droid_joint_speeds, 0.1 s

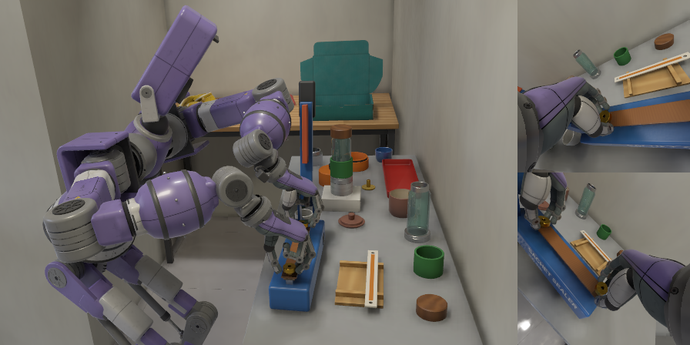R joints 129 71 -86 108 86 -62 13, 545 -266 99, -1 0 -100, 90 44 -1, 27, tips 15 25 124, 25 68 126, 6 67 126, -10 41 58. L joints 142 2 -100 93 75 -98 118, 524 -67 99, 0 1 -100, -87 -50 0, 29, tips 15 -25 125, 24 -68 126, 6 -69 126, -10 -42 57. Torso joints 298. Base. Camera 828 -1175 682, -32 87 -37, 95 32 -6

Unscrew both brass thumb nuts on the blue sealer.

[0.00, -0.23, -0.01, 0.46, -1.20, -0.94, 2.64, 0.72, 0.000, 0.000, 0.000, -0.010, -0.002, 0.000, 0.000, 0.000, 0.000, 0.000, 0.000, 0.010, -0.09, 0.69, 0.12, 0.65, -0.45, 1.02, -1.62, 0.70, 0.000, 0.000, 0.000, 0.000, 0.000, 0.000, 0.000, 0.000, 0.000, 0.000, 0.001, 0.024, 0.000, 0.000, 0.000, 0.00]
